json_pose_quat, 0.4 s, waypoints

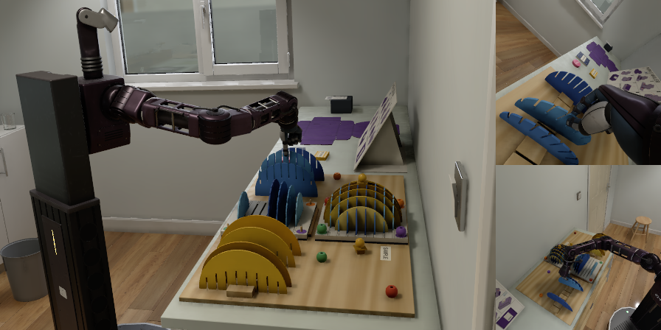R 478 -426 154, -4 -3 -100, 84 54 -5, 0, tips 18 33 104, 19 43 104, 5 33 54, -8 32 49, -18 32 46. Base. Camera -858 -1655 683, 65 70 -30, 72 -70 -6
{"arm": {"position": [0.478, -0.426, 0.154], "rotation": [0.010, -0.479, -0.877, 0.022], "gripper": 0.000, "thumb": [0.018, 0.033, 0.104], "index": [0.019, 0.043, 0.104], "middle": [0.005, 0.033, 0.054], "ring": [-0.008, 0.032, 0.049], "little": [-0.018, 0.032, 0.046]}, "base": [0.000, 0.000, 0.000]}

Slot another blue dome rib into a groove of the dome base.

{"arm": {"position": [0.462, -0.430, 0.250], "rotation": [-0.011, -0.522, -0.853, -0.015], "thumb": [0.019, 0.042, 0.101], "index": [0.017, 0.034, 0.100]}}
